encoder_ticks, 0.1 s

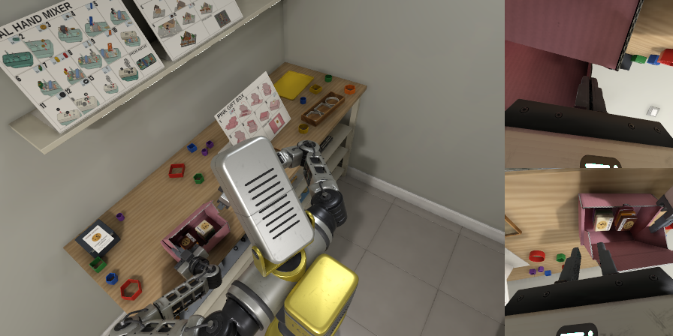R joints 71 45 -65 130 62 -90 62, 419 -113 197, 45 19 -87, -27 96 7, 30. L joints 65 35 -110 121 -22 -93 110, 469 110 106, 97 3 -24, -4 100 -4, 2. Torso joints 461. Base. Camera -178 262 1133, 50 -45 -74, -75 -66 -10
2853,2565,1303,3522,2753,1024,2759,30,2784,2445,793,3425,1797,990,3301,2,461,0,0,2048

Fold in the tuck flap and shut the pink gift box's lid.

2881,2564,1329,3472,2867,1025,2631,35,2784,2443,794,3424,1801,988,3298,0,461,0,0,2048
